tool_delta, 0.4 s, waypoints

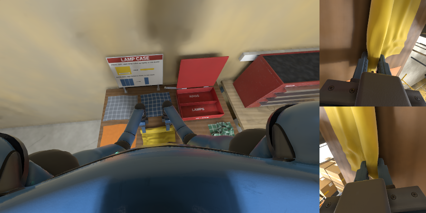R 67 890 252, 5 86 -51, -9 51 85, 24. L -131 889 233, 6 86 -51, 9 -51 -85, 24. Base. Head -6 63. Camera 920, 0 89 46, 100 0 0

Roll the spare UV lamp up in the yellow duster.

R500499501468500500492 L500500500533500500492 B500500500
